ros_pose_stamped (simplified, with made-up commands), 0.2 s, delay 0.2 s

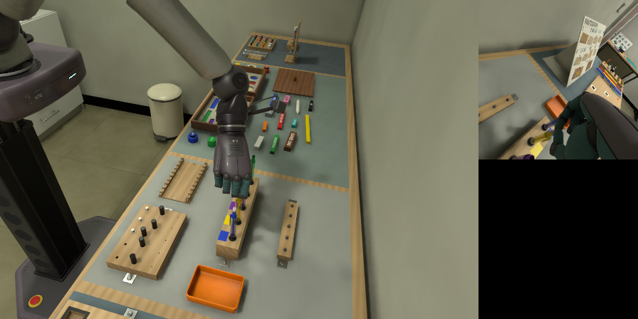R 658 -77 152, 0 0 -100, 35 -94 0, 0, tips 17 40 106, 20 51 108, 6 43 68, -10 41 61, -21 40 55. Base. Camera 752 -544 649, -16 75 -64, 97 25 5
pose: {position: {x: 0.6584, y: -0.0771, z: 0.1517}, orientation: {x: 0.984, y: 0.178, z: 0.001, w: 0.002}}
gripper: {position: 0.0000}
thumb: {thumb_x: 0.0173, thumb_y: 0.0396, thumb_z: 0.1061}
index: {index_x: 0.0196, index_y: 0.0507, index_z: 0.1075}
middle: {middle_x: 0.0065, middle_y: 0.0433, middle_z: 0.0685}
ring: {ring_x: -0.0100, ring_y: 0.0411, ring_z: 0.0612}
little: {little_x: -0.0213, little_y: 0.0401, little_z: 0.0552}
base: {forward: 0.0000, left: 0.0000, turn_left: 0.000}

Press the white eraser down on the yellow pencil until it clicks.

pose: {position: {x: 0.6567, y: -0.0765, z: 0.1287}, orientation: {x: 0.984, y: 0.178, z: 0.001, w: 0.002}}
gripper: {position: 0.0001}
thumb: {thumb_x: 0.0198, thumb_y: 0.0545, thumb_z: 0.0970}
index: {index_x: 0.0223, index_y: 0.0369, index_z: 0.0983}
middle: {middle_x: 0.0064, middle_y: 0.0438, middle_z: 0.0674}
ring: {ring_x: -0.0103, ring_y: 0.0417, ring_z: 0.0596}
little: {little_x: -0.0212, little_y: 0.0406, little_z: 0.0542}
base: {forward: 0.0000, left: -0.0001, turn_left: 0.000}
